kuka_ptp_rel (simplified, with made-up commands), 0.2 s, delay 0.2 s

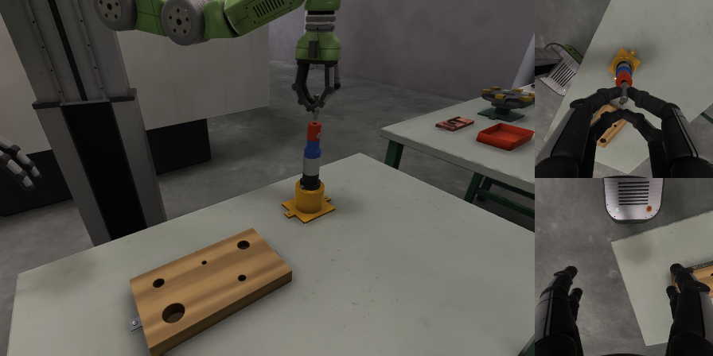R joints -21 -46 88 62 47 -130 -22, 381 -80 239, 0 0 -100, 0 100 0, 126, tips 18 -74 147, 18 74 147, -18 74 147, -18 -74 147. L joints 55 -4 72 45 60 -148 -126, 344 567 308, 0 0 -100, 67 74 0, 4, tips 18 10 147, 18 -10 147, -18 -7 146, -18 4 146. Torso joints 827. Base. Camera 932 268 497, -82 26 -51, 30 95 -1

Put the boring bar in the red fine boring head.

L: PTP_REL {A1 0.01, A2 0.11, A3 -0.70, A4 0.36, A5 -0.42, A6 0.51, A7 -0.43}
L: GRIP(0.0)
